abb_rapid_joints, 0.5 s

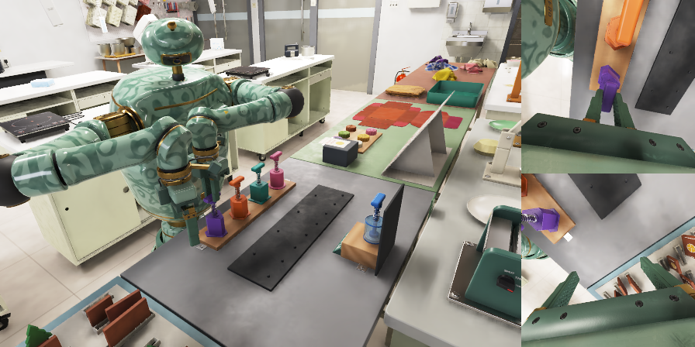R joints 115 70 -93 130 138 -116 -147, 394 -290 176, 0 0 -100, 91 -42 0, 110. L joints 106 -10 -89 103 129 -109 58, 309 -119 140, 0 0 -100, 100 0 0, 20. Torso joints 248. Base. Camera 908 -674 616, -54 71 -46, 81 59 -5
T_ROB_R: MoveAbsJ [114.9,69.8,-92.5,129.6,138.3,-116.1,-146.5], vmax, fine, tool0;
T_ROB_R: g_MoveTo 110.0;
T_ROB_L: MoveAbsJ [106.0,-10.2,-88.9,102.6,129.1,-108.8,57.8], vmax, fine, tool0;
T_ROB_L: g_MoveTo 19.7;
Set_torso [248.1];
Set_base [0.0,0.0,0.0];

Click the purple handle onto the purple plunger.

T_ROB_R: MoveAbsJ [114.8,69.8,-92.5,129.7,138.2,-116.0,-146.5], vmax, fine, tool0;
T_ROB_L: MoveAbsJ [105.9,-10.2,-88.9,102.6,128.9,-108.7,57.8], vmax, fine, tool0;
T_ROB_L: g_MoveTo 33.7;
Set_base [-0.1,0.1,0.0];
